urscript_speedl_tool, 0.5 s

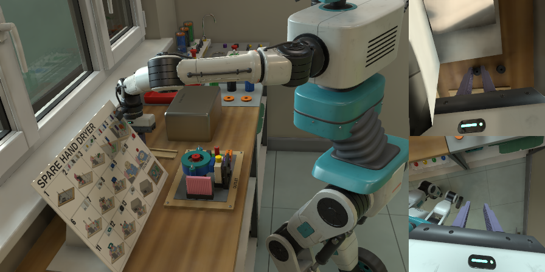R 402 553 1599, 0 100 0, 50 0 87, 40. L -273 747 1155, -2 99 -14, -98 1 22, 23. Base. Camera 764, -4 50 87, 100 8 0

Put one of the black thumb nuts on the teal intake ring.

speedl(in_tool([0.000, 0.000, 0.000, 0.00, 0.00, 0.00]), a=5) # right
rq_move(175) # right
speedl(in_tool([0.015, -0.001, -0.112, 0.00, 0.00, 0.00]), a=5) # left
rq_move(225) # left
set_base([0.000, 0.000, 0.000])
